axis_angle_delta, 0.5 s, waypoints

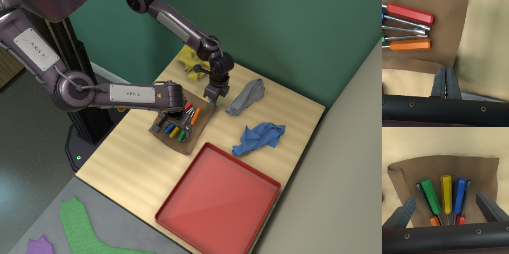R 446 -8 843, -1 9 -100, -100 0 1, 102. L 508 161 844, 0 -14 -99, 0 99 -14, 2. Base. Camera 799 -510 1957, -24 42 -88, 85 53 2

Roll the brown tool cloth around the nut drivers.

right position: 0.1 0.2 -2.1; rotation: -0.94 -0.19 0.30 1.3
left position: 0.0 0.0 0.0; gripper: 0.0
base: 0.0 0.0 0.0
